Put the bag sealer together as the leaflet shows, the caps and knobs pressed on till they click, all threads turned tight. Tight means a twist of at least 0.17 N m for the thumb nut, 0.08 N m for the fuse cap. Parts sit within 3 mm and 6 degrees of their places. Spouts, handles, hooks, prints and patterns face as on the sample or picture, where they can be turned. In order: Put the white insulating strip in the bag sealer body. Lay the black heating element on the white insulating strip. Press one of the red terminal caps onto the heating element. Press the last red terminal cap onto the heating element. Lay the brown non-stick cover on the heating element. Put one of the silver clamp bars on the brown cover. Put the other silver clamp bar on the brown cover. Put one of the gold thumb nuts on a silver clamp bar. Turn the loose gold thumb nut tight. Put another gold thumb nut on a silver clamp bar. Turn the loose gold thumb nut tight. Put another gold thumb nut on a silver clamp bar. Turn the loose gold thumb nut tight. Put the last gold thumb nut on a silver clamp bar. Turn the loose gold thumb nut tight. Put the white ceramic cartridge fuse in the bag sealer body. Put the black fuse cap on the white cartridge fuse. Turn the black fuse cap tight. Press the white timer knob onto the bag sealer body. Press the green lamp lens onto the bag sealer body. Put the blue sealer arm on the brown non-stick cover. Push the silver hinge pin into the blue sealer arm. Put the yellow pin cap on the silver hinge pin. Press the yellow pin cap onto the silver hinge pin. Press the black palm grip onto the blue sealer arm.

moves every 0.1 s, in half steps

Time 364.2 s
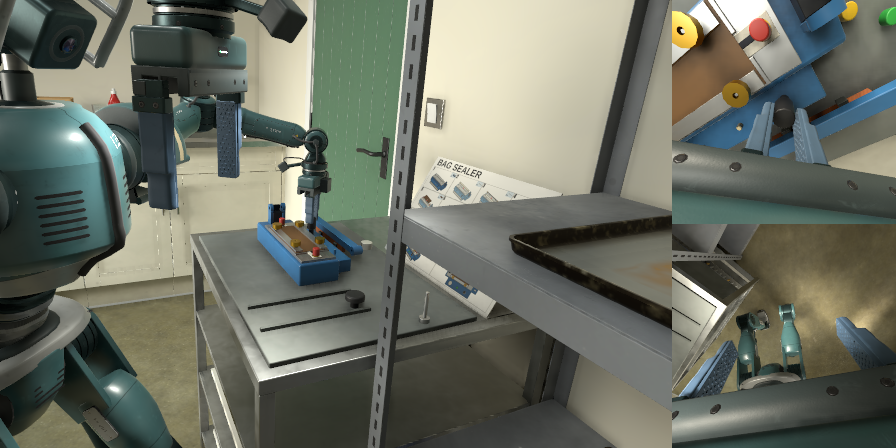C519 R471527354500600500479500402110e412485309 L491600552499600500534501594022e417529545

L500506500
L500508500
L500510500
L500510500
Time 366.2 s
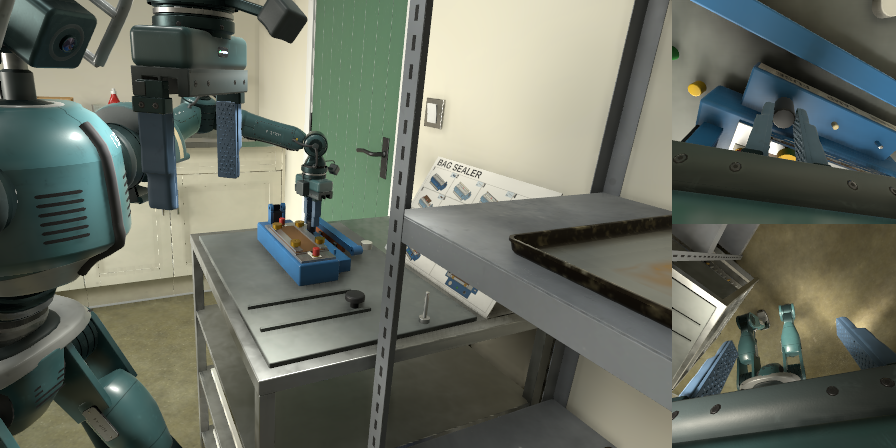C519 R471527354500600500479500402110e412484309 L491602552499600500552500414022e418530545

L498502499497612500500e499510502
L498502499497608500500
L498502499497608500500
L497502500497608500500
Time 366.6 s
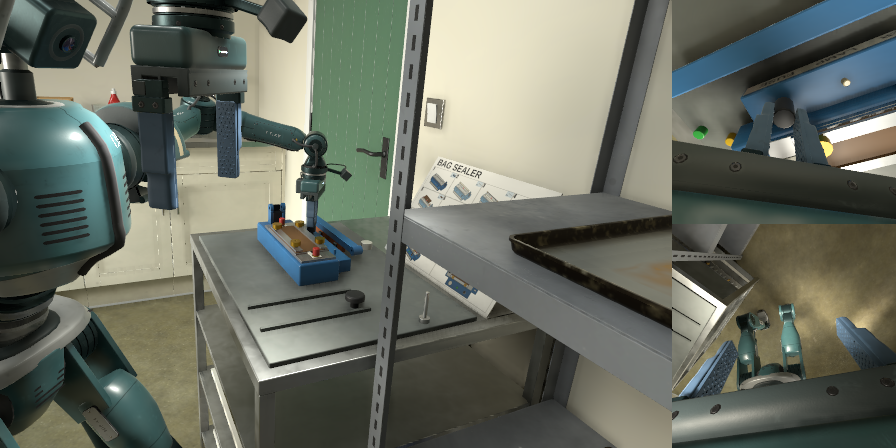C519 R471527354500600500479500402110e412485309 L491602552500600501474500404022e417531545

L497502500497610500500
L497502500497610500500
L497502500496610502500
L497502500497610503500
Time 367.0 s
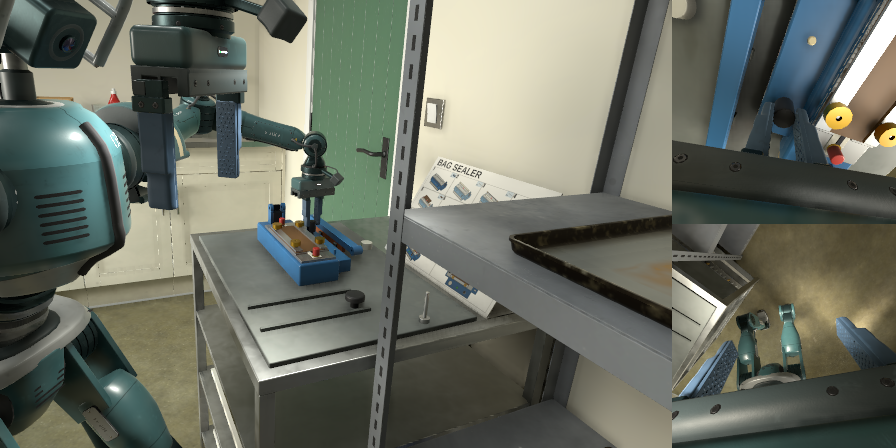C519 R471527354500600500479500402110e412484309 L491602551500600500411500454023e417531545

L497502500499610502500
L497502500499608502500e502510501
L499502502499610502500
L499502502499610502500
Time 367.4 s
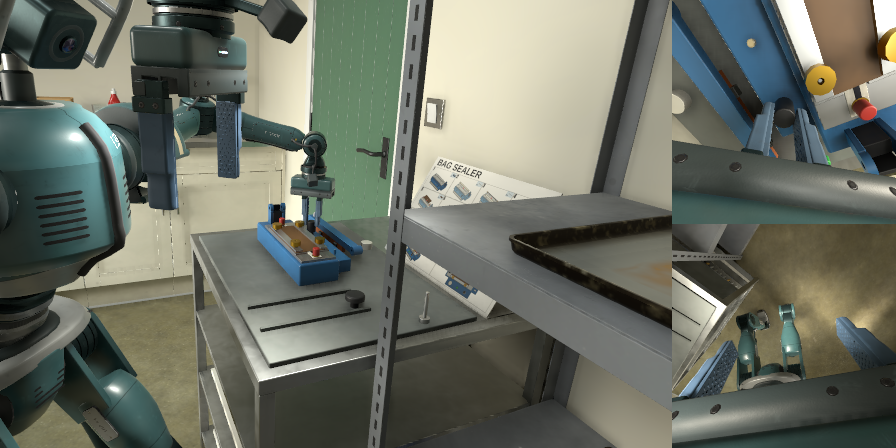C519 R471527354500600500479500402110e412485309 L491602551500600500405500533022e417532545

L499502502499608502500
L499502502499608502500
L499502502499606502500
L500502500499588502500
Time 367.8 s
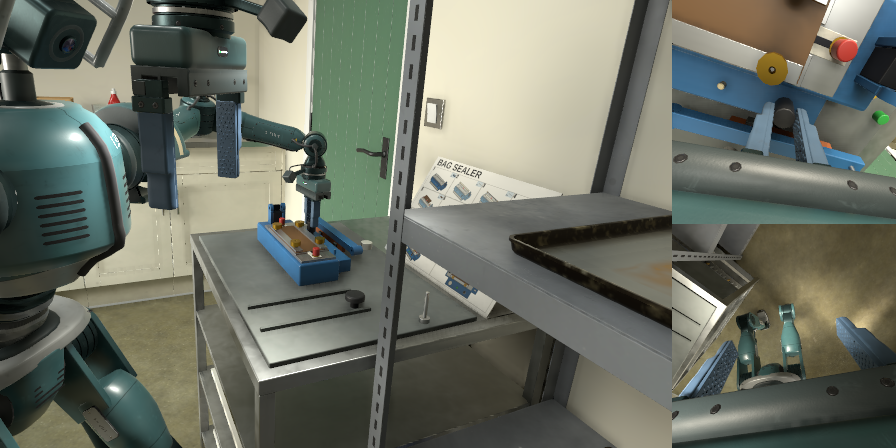C519 R471527354500600500479500402110e412485309 L491602552500600500456500590022e417531545

L500502500499562502500
L500500500500534500500
hold
hold
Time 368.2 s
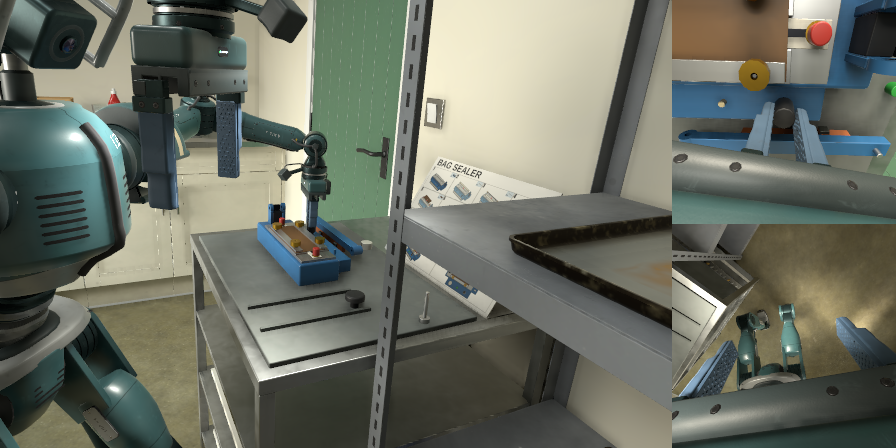C519 R471527354500600500479500402110e412485309 L491602552499600500476500597022e417531545

L500500500500476500510
L500500500500450500507
L500500500500422500500e499508502
L500500500502400501500
